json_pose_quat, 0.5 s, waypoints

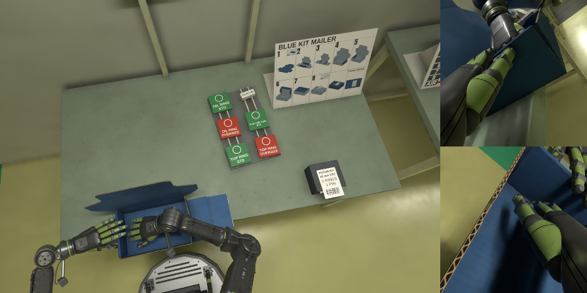R 352 -21 795, 0 -4 -100, 3 100 -4, 26, tips 55 104 74, 25 139 102, 8 152 101, -19 140 102, -40 123 85. L 365 144 805, 11 -52 -85, -14 84 -53, 34, tips 56 -104 75, 27 -148 90, 5 -156 98, -18 -150 91, -40 -124 84. Base. Camera 252 -264 1945, 33 -7 -94, -21 -98 0
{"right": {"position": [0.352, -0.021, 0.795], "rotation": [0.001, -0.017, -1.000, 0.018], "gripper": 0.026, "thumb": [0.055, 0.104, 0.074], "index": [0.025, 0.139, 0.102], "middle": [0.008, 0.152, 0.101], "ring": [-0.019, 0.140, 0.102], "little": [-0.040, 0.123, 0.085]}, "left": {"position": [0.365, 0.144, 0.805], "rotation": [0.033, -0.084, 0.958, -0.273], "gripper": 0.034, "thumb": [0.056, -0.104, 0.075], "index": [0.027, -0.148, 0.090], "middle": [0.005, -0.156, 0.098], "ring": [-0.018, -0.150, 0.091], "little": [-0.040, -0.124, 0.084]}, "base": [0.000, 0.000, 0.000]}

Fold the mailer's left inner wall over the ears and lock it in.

{"right": {"position": [0.352, -0.020, 0.794], "rotation": [0.000, -0.013, -1.000, 0.025], "gripper": 0.024, "thumb": [0.056, 0.104, 0.074], "index": [0.027, 0.138, 0.103], "middle": [0.006, 0.149, 0.106], "ring": [-0.016, 0.140, 0.103], "little": [-0.040, 0.122, 0.085]}, "left": {"position": [0.364, 0.148, 0.793], "rotation": [0.029, -0.086, 0.965, -0.245], "gripper": 0.020, "thumb": [0.055, -0.104, 0.074], "index": [0.027, -0.140, 0.101], "middle": [0.004, -0.152, 0.103], "ring": [-0.018, -0.140, 0.103], "little": [-0.040, -0.123, 0.085]}}
